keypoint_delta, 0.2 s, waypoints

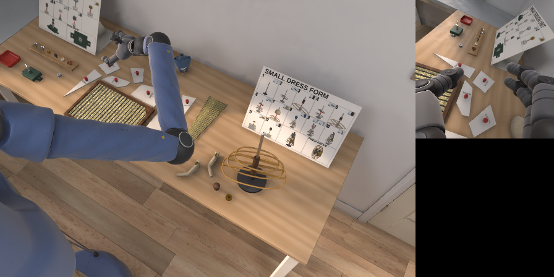R -437 1104 1155, -72 51 47, 38 -27 88, 79, tips 0 -51 177, 15 50 178, -15 50 179. Base. Camera 2087, 0 85 53, 100 0 0

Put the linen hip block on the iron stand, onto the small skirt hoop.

R535524518504505514526506515t500500500i500500500m500500500
